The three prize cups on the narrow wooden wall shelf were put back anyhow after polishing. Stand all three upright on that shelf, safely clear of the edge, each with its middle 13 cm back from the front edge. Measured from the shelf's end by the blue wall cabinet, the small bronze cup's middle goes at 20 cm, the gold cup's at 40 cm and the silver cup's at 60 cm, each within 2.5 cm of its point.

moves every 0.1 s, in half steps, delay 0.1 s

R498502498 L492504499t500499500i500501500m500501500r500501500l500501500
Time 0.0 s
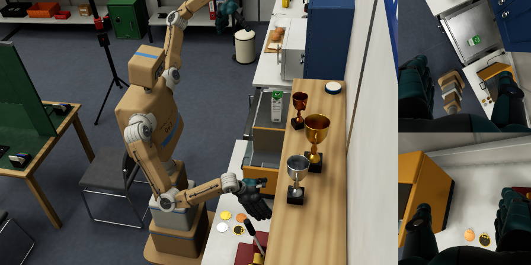C542 R535880548561576521491533406156t500404681i543593684m514593684r486593684l457593684e419865543 L520765775527596503574481435156t500597680i543407683m514407683r486407683l457407683e435749782

L494502487500502498500t500494500i500506500m500506500r500506500l500506500
L497498468501508492500t500488500i500512500m500512500r500512500l500512500
L498494448502512488500t500488500i500512500m500512500r500512500l500512500
L496494432502516484500t500490500i500511500m500511500r500511500l500511500
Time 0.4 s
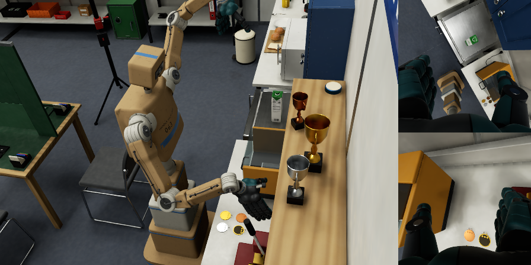C542 R535881548561576521491533406156t500404681i543593684m514593684r486593684l457593684e419865543 L521764771530595502571479433148t500589681i543415684m514415684r486415684l457415684e435750782

R496500499 L495494416501518480500t500490499i500511500m500511500r500511500l500511500
L499494405500522476500t500490499i500511500m500511500r500511500l500511500
L503498400502522475500t500490500i500511500m500511500r500511500l500511500
L506504398502522473500t500489500i500511500m500511500r500511500l500511500e526530508
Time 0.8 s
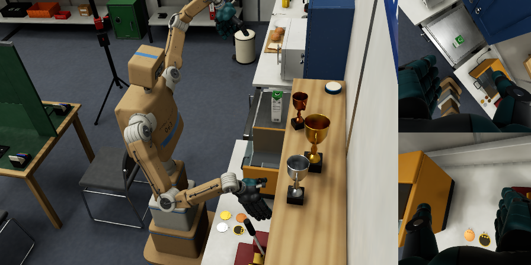C542 R535880548561576521491533406156t500404681i543593684m514593684r486593684l457593684e419865543 L522761752545589499557470423124t500578681i543428684m514428684r486428684l457428684e437755785

L512508397498524472500t500489500i500510500m500510500r500510500l500510500e540538510
L525514397495524470500t500489500i500504500m500504500r500504500l500504500e527522504
L529518402496524472500t500496500i500504500m500504500r500504500l500504500e508506501
L530520404494524473500t500496500e529524504
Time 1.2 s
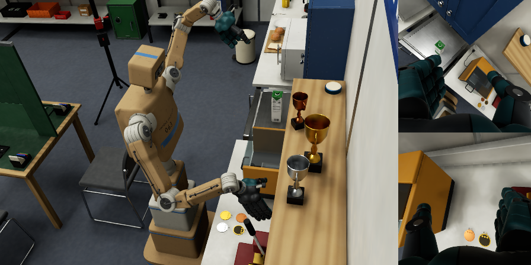C542 R535881548561576521491533406156t500404681i543593684m514593684r486593684l457593684e419865543 L527763730561578491537461415103t500567681i543438684m514438684r486438684l457438684e441759786

L530522408492526475500t500500499i500500499m500500499r500500499l500500499e573560503
R498502500 L534524406492528475500t500493500i500502500m500502500r500502500l500502500
L538522405492530477500t500499500i500501500m500501500r500501500l500501500
L536522403492530477500t500496500i500503500m500503500r500503500l500503500
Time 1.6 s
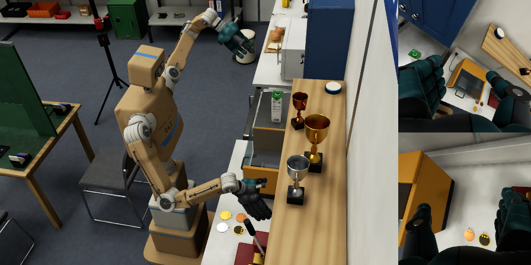C542 R534880548561576521491533406156t500404681i543593684m514593684r486593684l457593684e419865543 L535766709571565475512453413099t500564680i543439683m514439683r486439683l457439683e453769786

L530518404494532477500t500499500i500501500m500501500r500501500l500501500
L526512405496532476500
L526506405499530478500i500499500m500499500r500499500l500499500
L529500402501530480500
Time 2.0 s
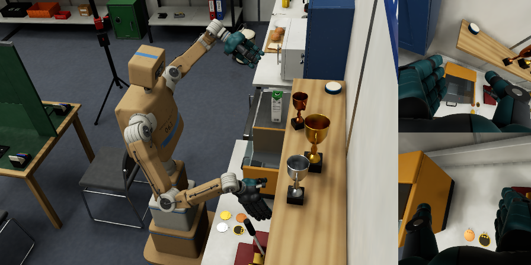C542 R534880548561576521491533406156t500404681i543593684m514593684r486593684l457593684e418865543 L542769687573552456484451415096t500563680i543441683m514441683r486441683l457441683e474787778

L529492400505528481500
L525486399507526483500
L517480398510524484500
L513474401512522486500
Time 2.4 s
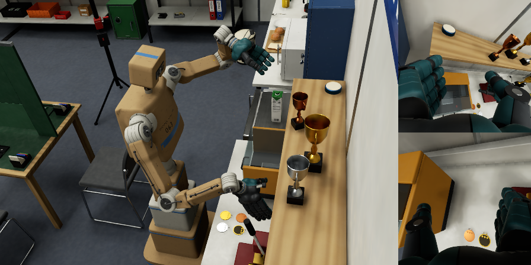C542 R535881548561576521491533406156t500404681i543593684m514593684r486593684l457593684e419865543 L548768668569546444463457418097t500563680i543440683m514440683r486440683l457440683e497804753

L511470401514520488500
L509468401517520489500
L509468399517518489500
L507466402517514489500
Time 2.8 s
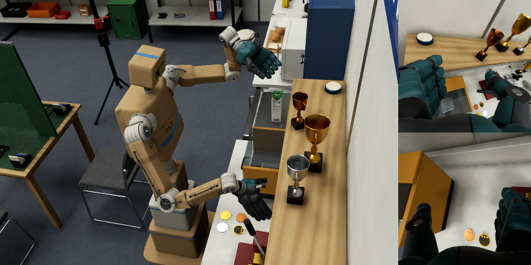C542 R534880548561576521491533406156t500404681i543593684m514593684r486593684l457593684e418865543 L551761646563546438446470422097t500563680i543440683m514440683r486440683l457440683e509806720

L505466402519512491500
L505466402521510491500
L504470408521510489500
L502476419519508489500
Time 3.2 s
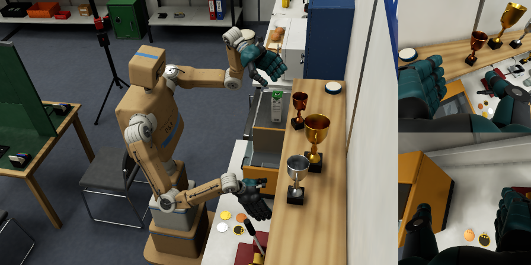C542 R534881548561576521491533406156t500404681i543593684m514593684r486593684l457593684e418865543 L553754621560552439435487425097t500563680i543440683m514440683r486440683l457440683e509798691

L500482437515504492500
L499488452513502494500
L498492474507500495500
L499498494
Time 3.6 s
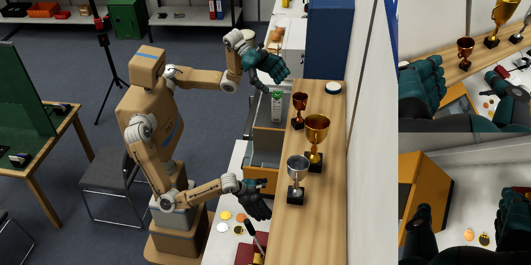C542 R534881548561576521491533406156t500404681i543593684m514593684r486593684l457593684e418865543 L553750606560557443431500427097t500563680i543440683m514440683r486440683l457440683e505790674

hold
hold
hold
hold
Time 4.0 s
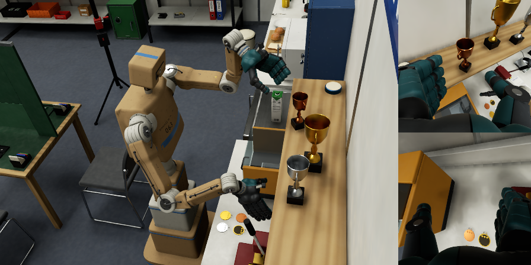C542 R534881548561576521491533406156t500404681i543593684m514593684r486593684l457593684e418865543 L553750606561556443432500427097t500563680i543440683m514440683r486440683l457440683e504789673

L497500505
L495500509
hold
hold
hold
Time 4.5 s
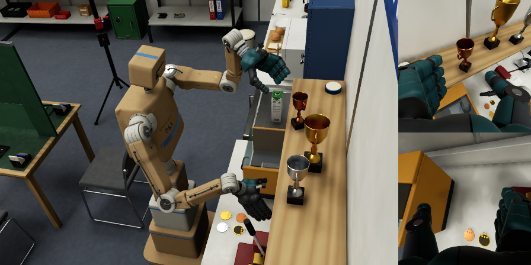C542 R534881548561576521491533406156t500404681i543593684m514593684r486593684l457593684e418865543 L553750607561556443432500427097t500563680i543440683m514440683r486440683l457440683e504790673

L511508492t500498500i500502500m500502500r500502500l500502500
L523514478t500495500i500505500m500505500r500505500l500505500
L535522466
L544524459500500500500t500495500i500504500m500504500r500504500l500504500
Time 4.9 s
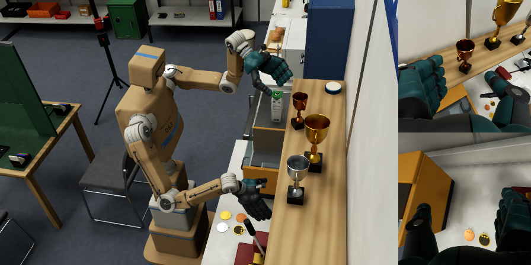C542 R534881548561576521491533406156t500404681i543593684m514593684r486593684l457593684e418865543 L557752603560556443432500427092t500561680i543443683m514443683r486443683l457443683e504790672

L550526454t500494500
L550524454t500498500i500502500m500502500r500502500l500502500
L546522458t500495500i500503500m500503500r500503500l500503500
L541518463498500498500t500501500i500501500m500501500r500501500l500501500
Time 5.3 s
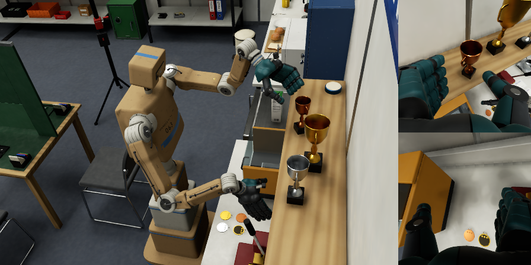C542 R535881548561576521491533406156t500404681i543593684m514593684r486593684l457593684e418865543 L566757594560557444431500427086t500557680i543445683m514445683r486445683l457445683e501789667

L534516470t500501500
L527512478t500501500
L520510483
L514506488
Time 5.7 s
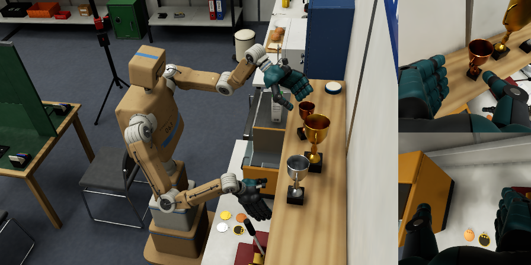C542 R534881548561576521491533406156t500404681i543593684m514593684r486593684l457593684e418865543 L575761585560557443431500427084t500556681i543447683m514447683r486447683l457447683e500786664

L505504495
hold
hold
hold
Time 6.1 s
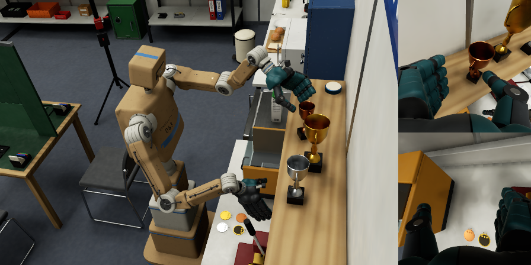C542 R534881548561576521491533406156t500404681i543593684m514593684r486593684l457593684e418865543 L577761584560556443431500427084t500556680i543447683m514447683r486447683l457447683e499785663

hold
L490494498498506498500
L482490489495510497500
L480486477493514493500
L487490466493516493500
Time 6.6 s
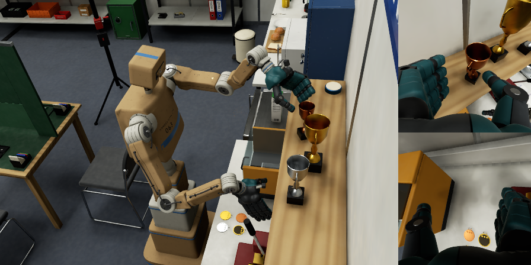C542 R534881548561576521491533406156t500404681i543593684m514593684r486593684l457593684e418865543 L576760582559555440429500430084t500556680i543447683m514447683r486447683l457447683e499785664

L502498459495514495500
L514506461497508496500
L519510467498504498500
L520510475
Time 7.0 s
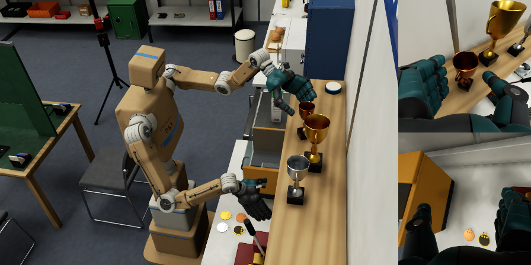C542 R534881548561576521491533406156t500404681i543593684m514593684r486593684l457593684e418865543 L576759573554551433422500437084t500556680i543447683m514447683r486447683l457447683e498783661

L516508483
L509508491
L502504498
hold
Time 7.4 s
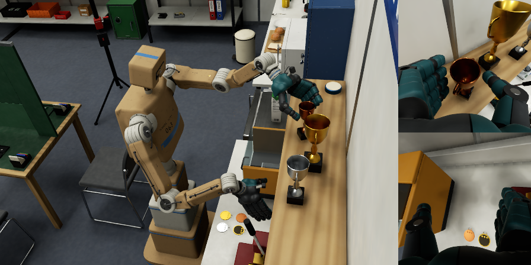C542 R534881548561576521491533406156t500404681i543593684m514593684r486593684l457593684e418865543 L580761567554550432422500438084t500556681i543447683m514447683r486447683l457447683e495777659

hold
L495502505
hold
hold
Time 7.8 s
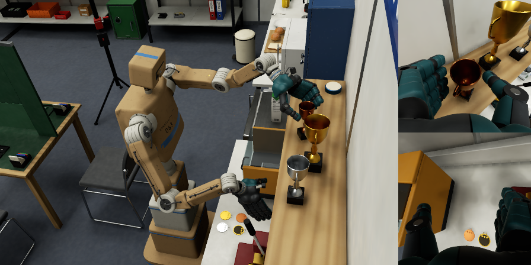C542 R534881548561576521491533406156t500404681i543593684m514593684r486593684l457593684e418865543 L581761567554550432422500438084t500556681i543447683m514447683r486447683l457447683e495776659

hold
hold
L493504507
L491504509
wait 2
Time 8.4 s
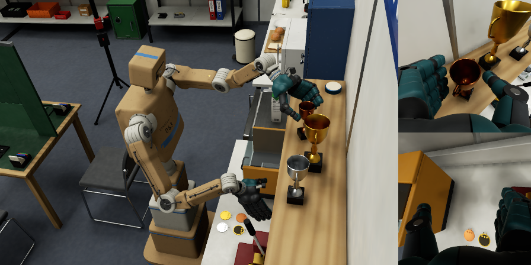C542 R534881548561576521491533406156t500404681i543593684m514593684r486593684l457593684e418865543 L581761567554550433422500437084t500556681i543447683m514447683r486447683l457447683e495777659

hold
L494502503t500496500i500504500m500504500r500504500l500504500
L494504503t500490500i500510500m500510500r500510500l500510500
Lt500488500i500512500m500512500r500512500l500512500
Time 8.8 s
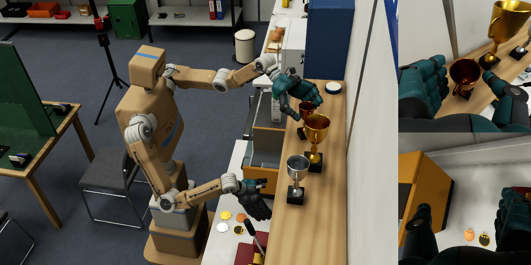C542 R534881548561576521491533406156t500404681i543593684m514593684r486593684l457593684e418865543 L581761567554550432422500437081t500555681i543448684m514448684r486448684l457448684e495777659

Lt500488500i500512500m500512500r500512500l500512500
Lt500488500i500512500m500512500r500512500l500512500
Lt500488500i500512500m500512500r500512500l500512500
Lt500499500i500501500m500501500r500501500l500501500
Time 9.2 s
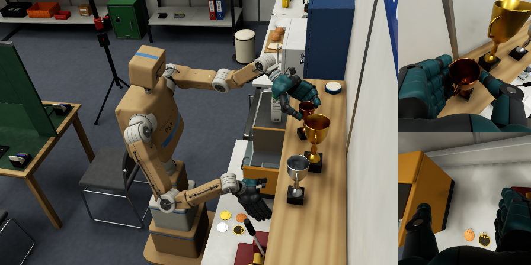C542 R534881548561576521491533406156t500404681i543593684m514593684r486593684l457593684e418865543 L581762567554550432422500437055t500543681i543463684m514463684r486463684l457463684e495777659

Lt500497499i500499500m500499500r500499500l500499500
L493500505t500492498i500501499m500501499r500501499l500501499
L495488509t500488497i500504499m500504499r500504499l500504499
L498478516
L503472532t500488498i500506499m500507499r500506499l500506499
